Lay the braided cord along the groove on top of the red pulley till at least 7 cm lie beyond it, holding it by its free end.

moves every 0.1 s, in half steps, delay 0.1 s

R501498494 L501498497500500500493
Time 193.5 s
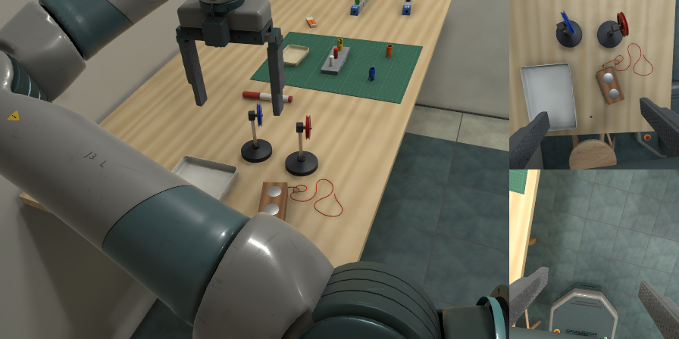C542 R622583420500600500594500466128e643531338 L483604402500600500594500465128e426556343

L508502497500498500500
L517508496500492500479
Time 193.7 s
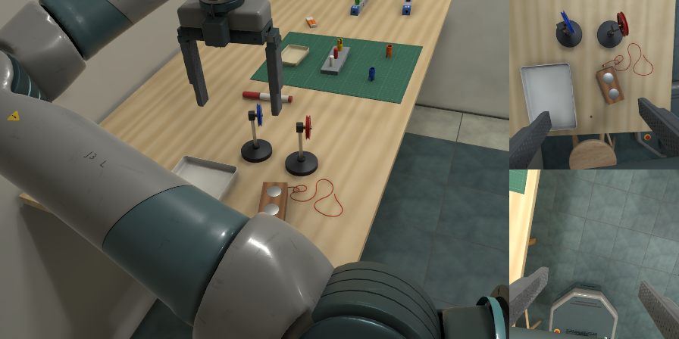C542 R622583420500600500594500466128e643531338 L483604402500600500594500466121e426556343

L534520494500484500500
L555534492500474500477
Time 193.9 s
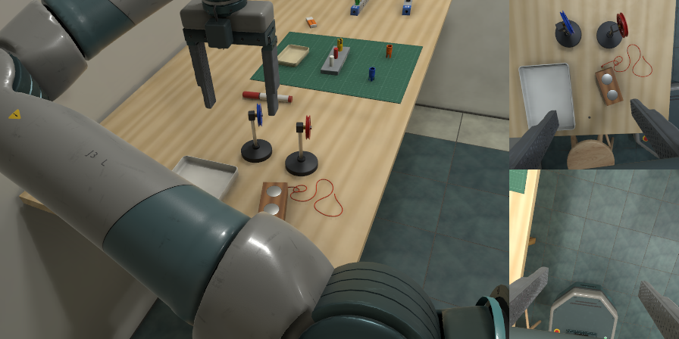C542 R622583420500600500594500466128e643531338 L485605402500600500595500468102e426556343

L576550492500464500500
L590560490500458500478e534498547
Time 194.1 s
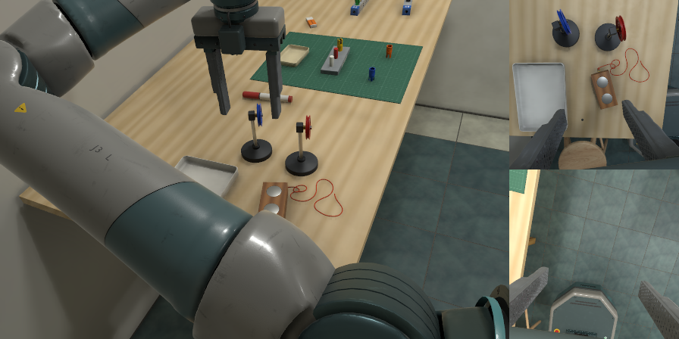C542 R622583420500600500594500466128e643531338 L489608402500600499597500476079e427555345

L597570490502454499500
L600578490502454499483
